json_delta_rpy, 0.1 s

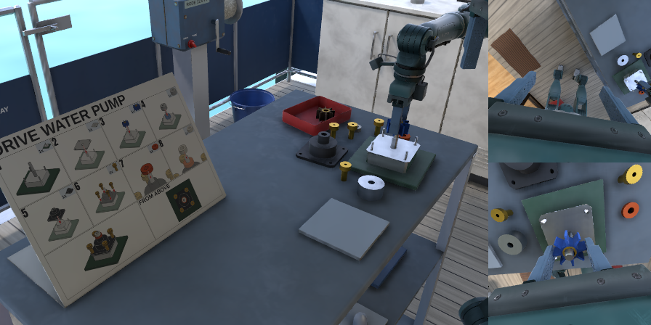R 393 -333 973, 0 0 -100, -60 -80 0, 52. L 472 89 1267, 0 0 -100, 0 -100 0, 110. Base. Camera 860 672 1510, -8 -85 -53, -100 9 1

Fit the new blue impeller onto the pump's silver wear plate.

{"right": {"position": {"x": -0.5, "y": 0.1, "z": -2.1}, "grip": 0.38}}
